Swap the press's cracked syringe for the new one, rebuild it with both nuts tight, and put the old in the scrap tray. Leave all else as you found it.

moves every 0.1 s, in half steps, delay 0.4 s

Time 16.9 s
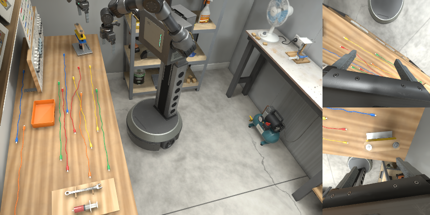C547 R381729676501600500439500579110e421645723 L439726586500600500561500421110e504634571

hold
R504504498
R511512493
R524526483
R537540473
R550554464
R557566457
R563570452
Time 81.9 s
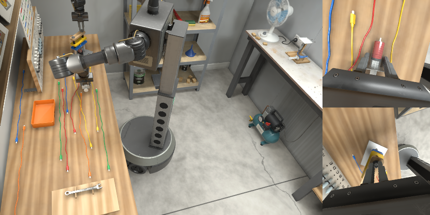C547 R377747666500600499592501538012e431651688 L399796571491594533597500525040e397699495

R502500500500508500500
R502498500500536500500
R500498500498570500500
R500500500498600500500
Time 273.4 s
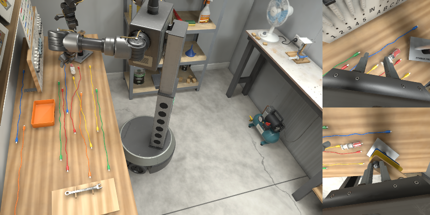C547 R367748642500600500438500578020e423657665 L362770588459588522546500589043e390676519

R502498500500376500500e500498498
R500498500502374500500e500500498
R500500500502374500500e500502498
R500500500500374500500e500502500
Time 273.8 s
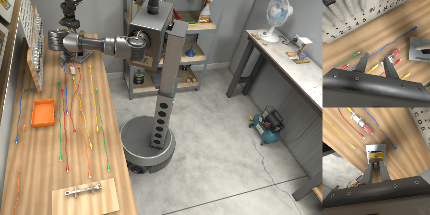C547 R367748642500600499400500500020e423656665 L362770588459588522546500589043e390676519

R502500500500374500500e500502502
R500498500500376500500e500500502
R500500502500376500500e500498500
R500500502500374500500e500500502
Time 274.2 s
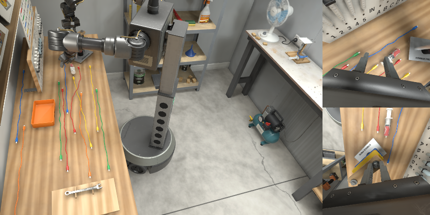C547 R367748642500600500438500422020e422657664 L362770588459588522546500589043e390676519

R502500500500376500500e500500500
R500500498500376500500e500500500
R500500500500374500500e500500500
R500500500500374500500e500500502
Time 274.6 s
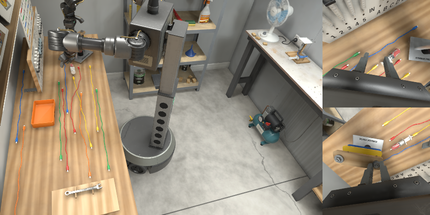C547 R367748642500600500511500401020e422656664 L362770588459588522546500589043e390676519

R500500500500374500500e500500502
R500498500500384500500
R500500500500422500500
hold
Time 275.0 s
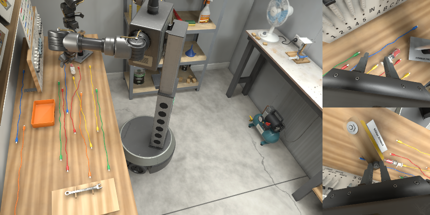C547 R367748642500600500590500456020e423656664 L362770588459588522546500589043e390676519

hold
hold
hold
R500500502500500500488
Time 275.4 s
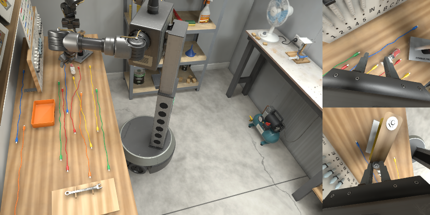C547 R367748642500600500598500521020e423655664 L362770588459588522546500589043e390676519

hold
hold
hold
R500498500500506500500
R500498500500530500495
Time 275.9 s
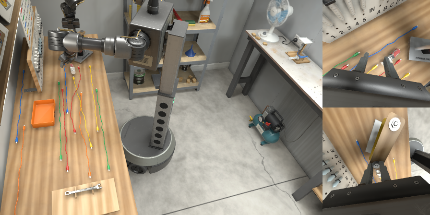C547 R367748642500600500598500521013e423655664 L362770588459588522546500589043e390676519

R500498500500558500500
R500500500500590500500
R500500500500610502500
R500500500500620502500
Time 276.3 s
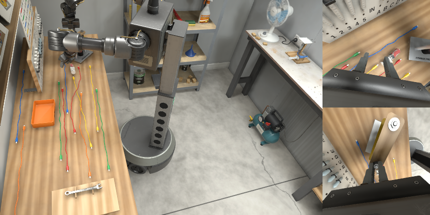C547 R367748642500600500599500513012e423655664 L362770588459588522546500589043e390676519

R500500500500622500500
R500500500500624500500e498514502
R500500500500624500500e500502500
R500500500500622500500e500500500
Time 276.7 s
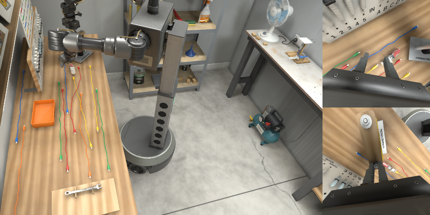C547 R367748642500600500583500445012e422660666 L362770588459588522546500589043e390676519

R500498500500622500500e500500500
R500498500500622500500e500500498
R500498500500622500500e500500500
R500500502500624502500e500498504
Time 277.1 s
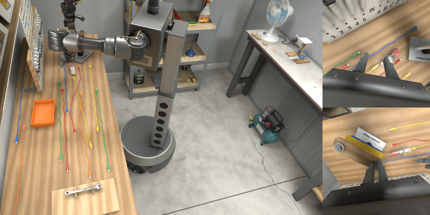C547 R367748642501600500511500401012e422662666 L362770588459588522546500589043e390676519

R500500502500624502500e500496502
R500500502500622500500e500500500
R500500502500624500500e500500500
R500500502500622500500e500498500
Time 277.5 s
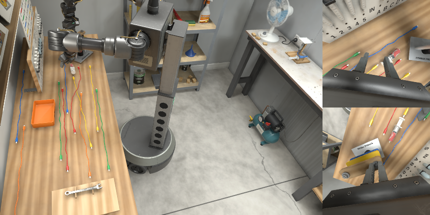C547 R367748642501600500431500428012e422662666 L362770588459588522546500589043e390676519

R500500502500622500500e500500500
R500500502500622500500e500502502
R500500502500622500500e500500500
R500500502500622500500e500500500
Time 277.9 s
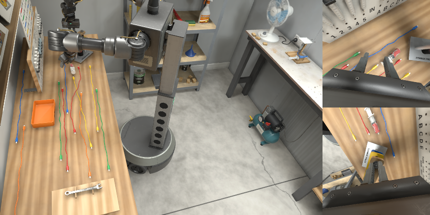C547 R367748642500600499400500507012e422662666 L362770588459588522546500589043e390676519

R500500502500624500500e500500500
R502500502500622500500e500498500
R502500502500616500500
R502500502500576500500
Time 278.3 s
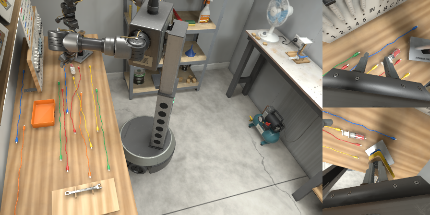C547 R367748642500600500441500581012e422662667 L362770588459588522546500589043e390676519

hold
R502500500500506500500
hold
R502500500500502500512
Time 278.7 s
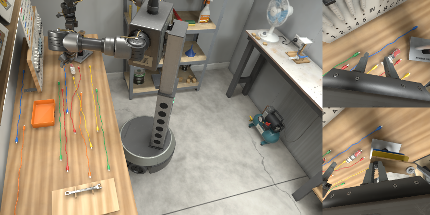C547 R367748642500600500511500599012e422663667 L362770588459588522546500589043e390676519

hold
hold
R500498500
R500496500
R500488500
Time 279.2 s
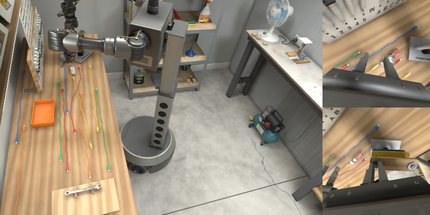C547 R367748642499600500513500599012e422663667 L362770588459588522546500589043e390676519

R500480500e504478498
R500474500e503474494
R502474500e503476494
R502484500e502486496
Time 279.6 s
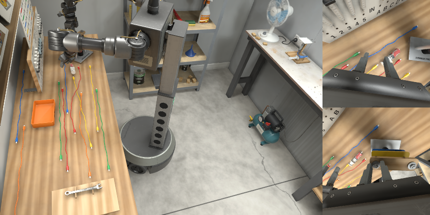C547 R367748642499600500514500599024e422663667 L362770588459588522546500589043e390676519

R500494500
hold
hold
R504496500500484500508
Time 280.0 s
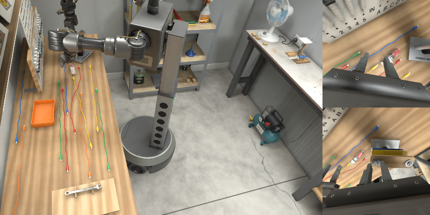C547 R367743642499600500514500599024e422658667 L362770588459588522546500589043e390676519

R508494499500462500500
R512490499502434500500
R516488498502410500500
R520486498502398500500e513458505
